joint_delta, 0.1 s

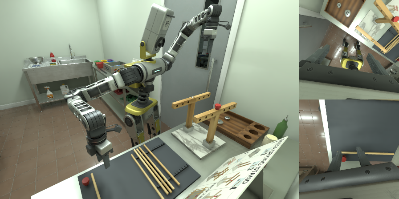R joints 119 121 -113 107 -103 96 83, 212 -563 117, 1 1 -100, 100 -9 1, 43. L joints 157 22 -126 78 -32 103 -137, 380 136 500, 0 0 -100, 0 -100 0, 110. Torso joints 479. Base. Camera 604 -780 602, -52 73 -44, 81 58 0

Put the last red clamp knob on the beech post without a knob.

R490527496429475472417500 B500500500
